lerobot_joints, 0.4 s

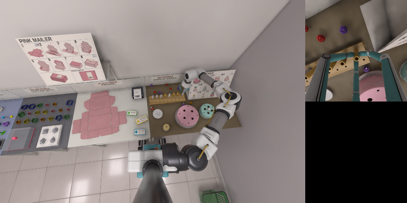R joints 99 46 -123 70 -75 66 -23, 614 -329 81, 0 0 -100, -75 -66 0, 12, tips 0 -11 199, 12 7 199, -11 6 199. Torso joints 401. Base. Camera 51 -11 1103, 42 -1 -91, -3 -100 0
{"j1.pos": 98.6, "j2.pos": 46.4, "j3.pos": -123.0, "j4.pos": 69.7, "j5.pos": -74.8, "j6.pos": 66.4, "j7.pos": -23.0, "grip.pos": 7, "thumb_x.pos": 0.0, "thumb_y.pos": -11.3, "thumb_z.pos": 198.6, "index_x.pos": 11.7, "index_y.pos": 6.6, "index_z.pos": 199.0, "middle_x.pos": -10.5, "middle_y.pos": 6.2, "middle_z.pos": 199.0, "t1.pos": 400.6, "forward.pos": 0.0, "left.pos": 0.0, "turn_left.pos": 0.0}

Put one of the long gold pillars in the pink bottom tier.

{"j1.pos": 102.6, "j2.pos": 48.3, "j3.pos": -122.4, "j4.pos": 72.8, "j5.pos": -75.2, "j6.pos": 70.1, "j7.pos": -21.9, "grip.pos": 0, "thumb_x.pos": 0.0, "thumb_y.pos": 4.1, "thumb_z.pos": 193.1, "index_x.pos": -8.6, "index_y.pos": -5.7, "index_z.pos": 190.4, "middle_x.pos": 10.2, "middle_y.pos": -5.5, "middle_z.pos": 190.5, "t1.pos": 400.6, "forward.pos": 0.0, "left.pos": 0.1, "turn_left.pos": 0.0}
